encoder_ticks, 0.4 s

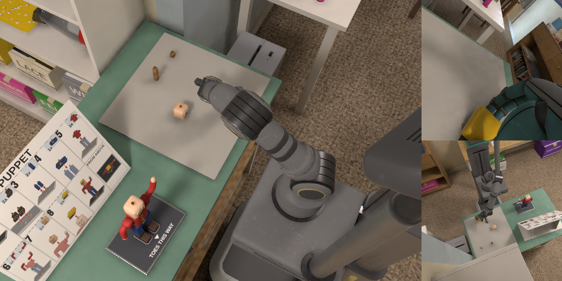R joints -18 40 -41 116 -17 41 115, 361 -216 23, 0 0 -100, -48 -88 0, 36, tips 13 14 105, 18 63 105, 3 63 105. Torso joints 568. Base. Camera 124 475 1198, 18 -41 -89, -88 -47 3
1847,2500,1581,3368,1851,2515,3357,36,13,14,105,18,63,105,3,63,105,568,0,0,2048

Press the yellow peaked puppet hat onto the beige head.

1847,2501,1581,3367,1851,2515,3357,18,16,45,95,17,43,99,4,52,102,568,0,0,2048
